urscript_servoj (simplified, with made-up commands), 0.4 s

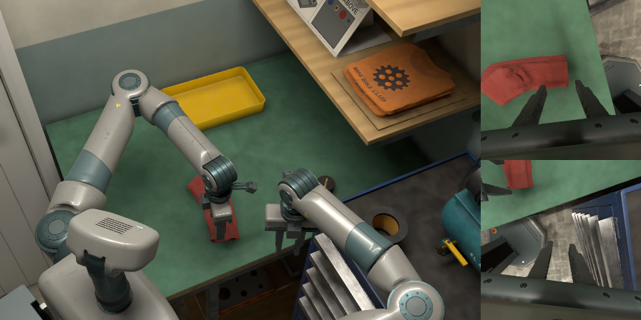R joints 110 29 -90 117 -71 90 43, 485 -79 190, 0 0 -100, 72 -70 0, 34. L joints 99 36 -96 131 93 -89 64, 452 145 73, 3 6 -100, -50 -86 -7, 62. Torso joints 571. Base. Camera -126 -501 1449, 45 44 -78, 73 -68 3
right: servoj([1.9182, 0.4999, -1.5753, 2.0463, -1.2345, 1.5723, 0.7481])
right: rq_move(187)
left: servoj([1.7302, 0.6289, -1.6705, 2.2905, 1.6315, -1.5493, 1.1256])
left: rq_move(131)
set_torso([0.571])
set_base([0.000, 0.000, 0.0000])

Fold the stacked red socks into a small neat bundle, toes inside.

right: servoj([1.9189, 0.4999, -1.5751, 2.0476, -1.2343, 1.5723, 0.7488])
left: servoj([1.7308, 0.6291, -1.6702, 2.2921, 1.6311, -1.5494, 1.1271])
set_base([0.006, 0.004, -0.0335])
